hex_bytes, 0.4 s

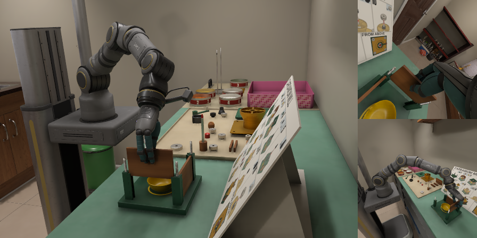R -80 276 633, -2 100 -6, -30 -6 -95, 0, tips 13 32 104, 20 44 105, 5 44 105. Base. Camera 1203, -2 29 96, 100 6 0

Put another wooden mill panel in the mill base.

8027EB8F1800800800FE9800800800800800800800800800800800800
